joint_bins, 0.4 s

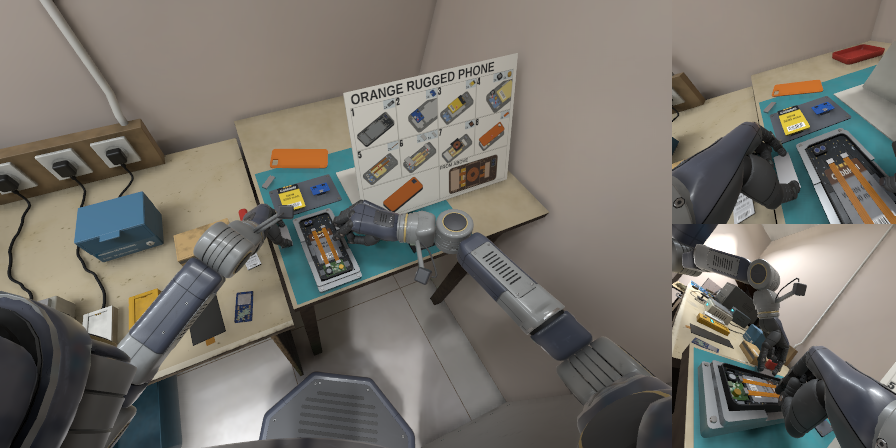R joints 49 39 -89 81 120 -48 -89, 444 39 42, 9 66 -75, 10 74 67, 0, tips 21 44 80, 17 48 125, 6 43 74, -10 40 66, -22 39 60. L joints 91 27 -111 116 4 -66 68, 454 166 20, 20 -37 -91, -88 -47 0, 25, tips 15 -19 124, 15 -74 125, 7 -44 67, -10 -42 59, -22 -41 53. Torso joints 554. Base. Head 6 56. Camera 103 8 603, 55 6 -83, 11 -99 0

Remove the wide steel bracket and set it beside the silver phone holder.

128 128 128 128 128 128 128 0 128 128 128 128 128 128 128 128 128 128 128 128 128 128 128 128 128 127 127 128 129 128 27 128 130 128 128 126 128 128 128 130 128 128 129 128 128 129 128 128 128 128 128 128
